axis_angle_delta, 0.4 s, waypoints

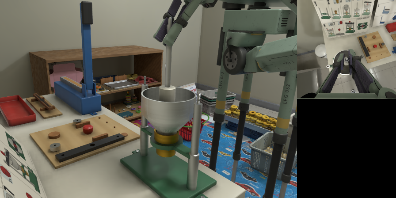R 722 79 1125, 52 -19 -84, -34 -94 0, 11. Camera 1096 428 1158, -64 -70 -31, -74 67 1

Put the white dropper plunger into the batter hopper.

position: 0.0 0.6 -5.0; rotation: 0.10 0.99 -0.05 0.3; gripper: 0.0
